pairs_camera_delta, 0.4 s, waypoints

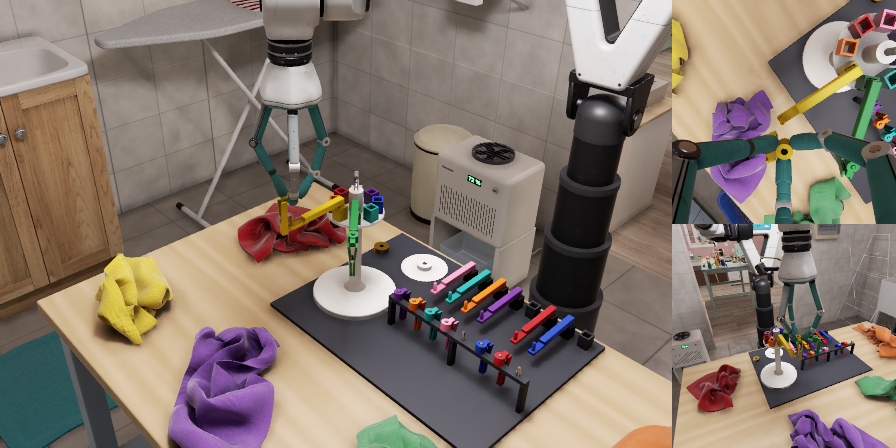R -65 -44 1049, -2 86 51, 92 21 -33, 12, tips 0 -12 198, 11 6 198, -11 6 199. Base. Camera 803, 0 -84 -54

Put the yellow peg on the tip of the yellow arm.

position x=-8 y=+1 z=+10 rotation rx=-0.2 ry=-4.5 rz=-2.1 grip=-12 thumb thumb_x=+0 thumb_y=+3 thumb_z=-1 index index_x=-5 index_y=-2 index_z=-1 middle middle_x=+5 middle_y=-3 middle_z=-2 | base forward=+0 left=+0 turn_left=+0.0
